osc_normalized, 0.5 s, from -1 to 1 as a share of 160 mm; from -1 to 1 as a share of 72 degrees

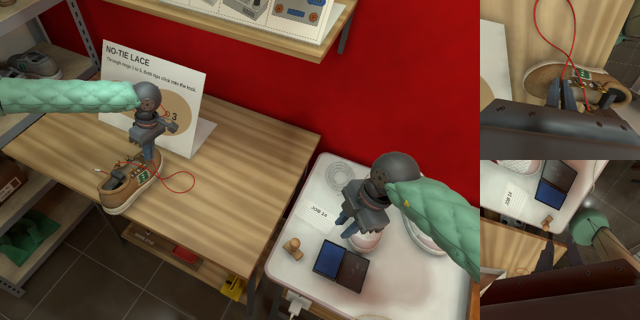R 570 -431 196, -11 24 -97, -90 -44 0, 24. L 738 166 91, -25 7 -97, -93 27 26, 6. Base. Camera 151 -287 928, 60 16 -79, 24 -97 -1

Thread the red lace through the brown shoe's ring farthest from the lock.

[0.000, 0.000, 0.000, 0.000, 0.000, 0.000, 0.56, 0.025, 0.082, 0.000, 0.000, 0.000, 0.000, 0.89, 0.000, 0.000, 0.000]
